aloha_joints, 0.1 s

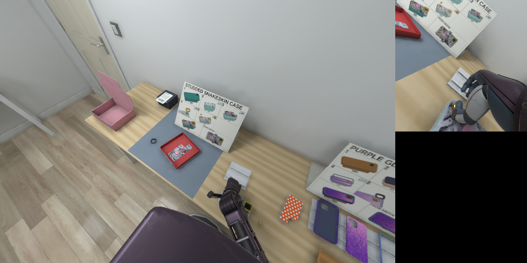R joints 0 14 -54 97 -24 -59 59, 350 26 51, 7 6 -100, 99 11 7, 12, tips 13 22 89, 14 57 92, 6 37 61, -8 33 53, -18 33 47. Torso joints 859. Base. Camera 109 40 772, 49 34 -80, 56 -83 0
[0.007, 0.242, -0.936, 1.700, -0.417, -1.023, 1.028, 0.15, 0.013, 0.022, 0.089, 0.014, 0.057, 0.092, 0.006, 0.037, 0.061, -0.008, 0.033, 0.053, -0.018, 0.033, 0.047, 0.859, 0.000, 0.000, 0.000]

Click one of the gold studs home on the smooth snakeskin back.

[0.010, 0.230, -0.933, 1.636, -0.432, -0.978, 1.049, 0.15, 0.014, 0.022, 0.091, 0.014, 0.058, 0.092, 0.006, 0.037, 0.062, -0.008, 0.033, 0.054, -0.018, 0.033, 0.048, 0.858, 0.000, 0.000, 0.000]
